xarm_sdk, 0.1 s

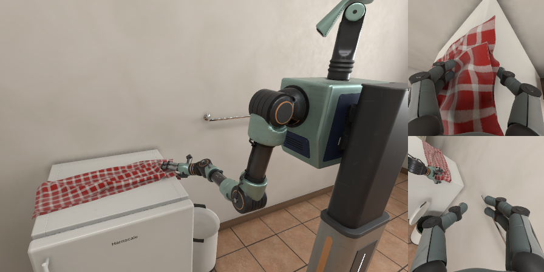R 500 -173 1137, 56 81 -17, 66 -31 69, 30, tips 0 -24 145, 12 23 147, -12 23 146. L 592 385 833, 75 57 -33, 16 -64 -75, 74, tips 0 45 145, 12 -44 147, -12 -48 146. Camera -395 687 1419, 83 -43 -35, -44 -90 4
right.set_servo_cartesian([500.3, -172.6, 1137.1, 103.8, -44.8, 135.5])
right.set_gripper_position(203)
right.move_thumb(0.0, -24.1, 145.5)
right.move_index(11.5, 23.2, 146.7)
right.move_middle(-11.5, 23.0, 146.3)
left.set_servo_cartesian([591.9, 385.1, 832.6, -113.7, -35.4, -38.5])
left.set_gripper_position(501)
left.move_thumb(0.0, 45.5, 145.5)
left.move_index(11.5, -43.8, 146.6)
left.move_middle(-11.5, -48.0, 146.5)

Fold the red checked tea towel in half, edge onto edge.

right.set_servo_cartesian([500.2, -172.3, 1137.1, 103.9, -44.7, 135.5])
right.set_gripper_position(205)
right.move_thumb(0.0, -24.3, 145.9)
right.move_index(11.5, 24.0, 145.9)
right.move_middle(-11.5, 22.5, 146.3)
left.set_servo_cartesian([592.5, 386.9, 835.6, -115.8, -37.4, -36.7])
left.set_gripper_position(478)
left.move_thumb(0.0, 43.5, 145.5)
left.move_index(11.5, -38.8, 146.6)
left.move_middle(-11.5, -49.0, 146.5)
